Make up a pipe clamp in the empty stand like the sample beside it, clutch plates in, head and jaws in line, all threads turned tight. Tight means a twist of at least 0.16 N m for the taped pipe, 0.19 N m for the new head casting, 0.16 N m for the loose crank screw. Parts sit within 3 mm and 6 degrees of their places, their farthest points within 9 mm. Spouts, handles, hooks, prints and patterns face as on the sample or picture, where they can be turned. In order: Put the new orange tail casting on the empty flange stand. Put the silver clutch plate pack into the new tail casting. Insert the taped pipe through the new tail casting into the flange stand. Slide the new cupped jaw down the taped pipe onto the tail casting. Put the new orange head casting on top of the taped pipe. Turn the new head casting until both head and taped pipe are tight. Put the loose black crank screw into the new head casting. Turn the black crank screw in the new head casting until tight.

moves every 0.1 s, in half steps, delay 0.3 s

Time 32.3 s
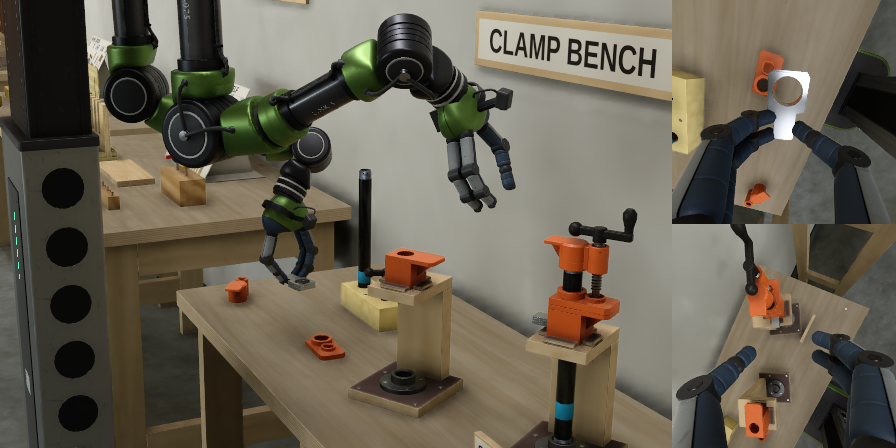C515 R555584598540591489444515419061t500460646i512538647m488538647e452568628 L483647704508600500420506440015t500517644i512484646m488484646e412568728

L578438394500476502500
L576450398500474502500
L574460404500476502500
L563474422500478502500
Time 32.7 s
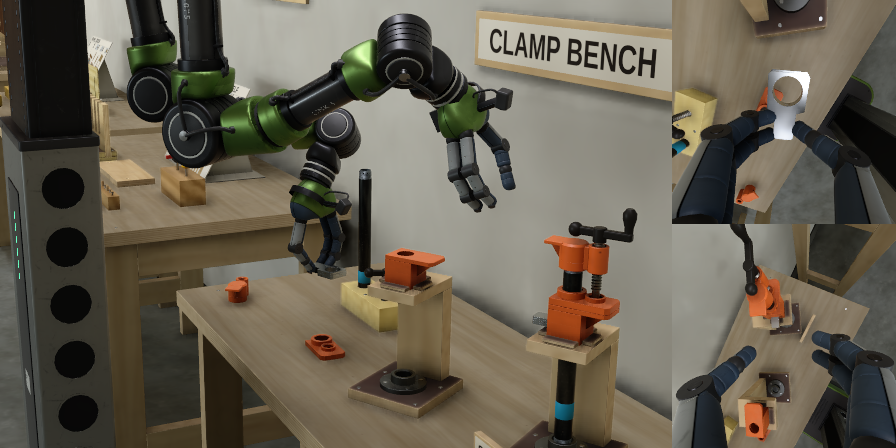C515 R555584598540591489444515419061t500460646i512538647m488538647e452568628 L496637688506600501429505430015t500517644i512484646m488484646e425566724

L548482439500482502500
L528490464
L513494481
L502496494498498500500
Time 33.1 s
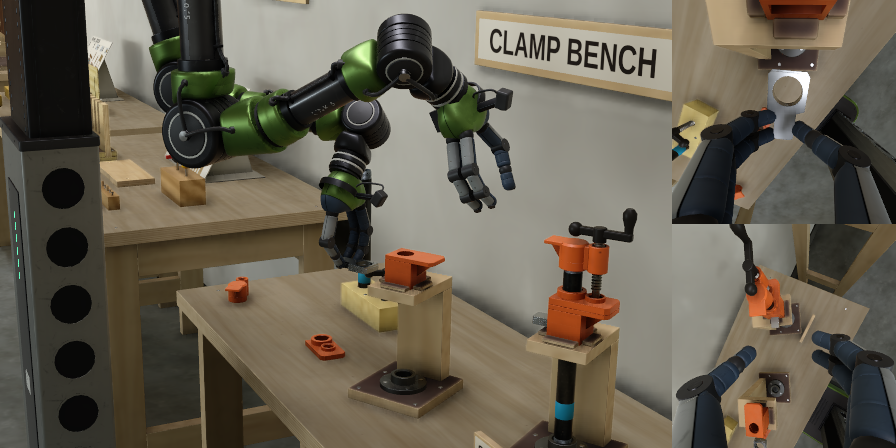C515 R555584598540591489444515419061t500460646i512538647m488538647e452568628 L507631674505600502437505423015t500517644i512484646m488484646e435563718

hold
hold
hold
L506498496500500498500
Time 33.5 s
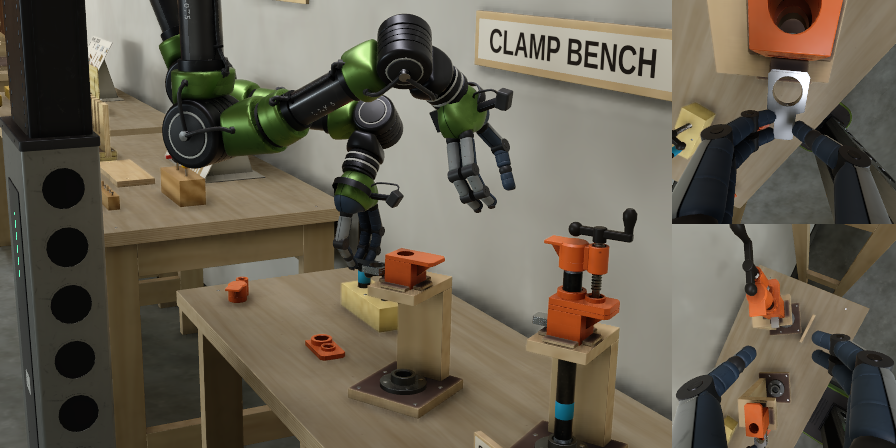C515 R555584598540591489444515419061t500460646i512538647m488538647e452568628 L510630670504600502441504419015t500517644i512484646m488484646e440562716

L512496493
L515496491
L515496491
L510498493
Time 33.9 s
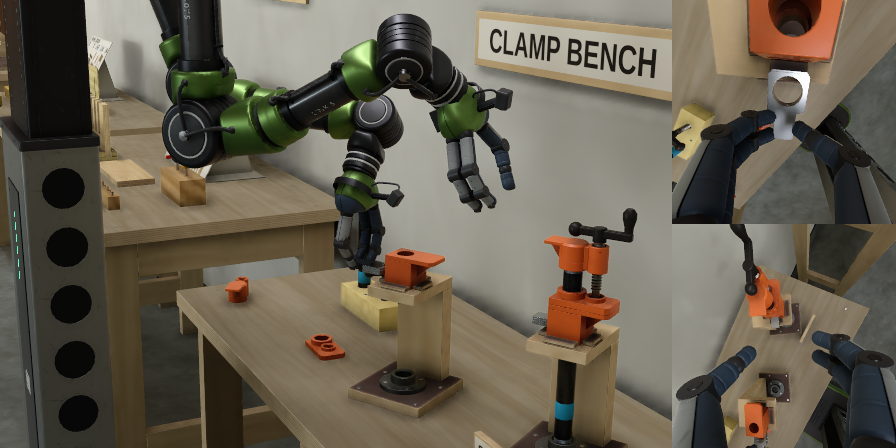C515 R555584598540591489444515419061t500460646i512538647m488538647e452568628 L511630669504600502441504419015t500517644i512484646m488484646e441561716

L510498493
hold
Lt500474487m500525487
L498498500
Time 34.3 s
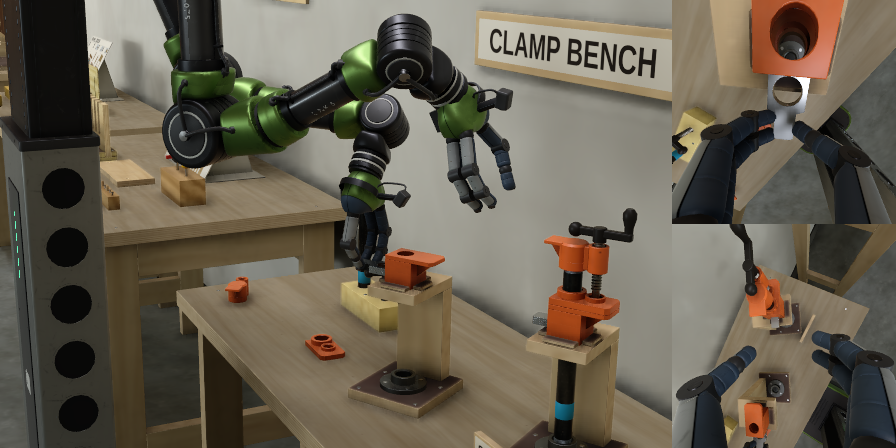C515 R555584598540591489444515419061t500460646i512538647m488538647e452568628 L514630668504600502441504419015t500517644i512484646m488484646e443560714

hold
hold
hold
hold
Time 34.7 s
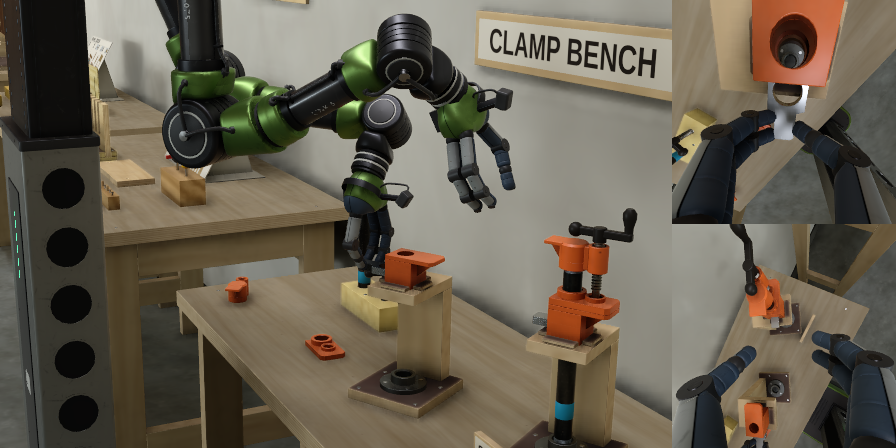C515 R555584598540591489444515419061t500460646i512538647m488538647e452568628 L514630667504600502441504419015t500517644i512484646m488484646e444560714

L496496502
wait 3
L504498496
L511498491
L519498485
L521498483
L521498483
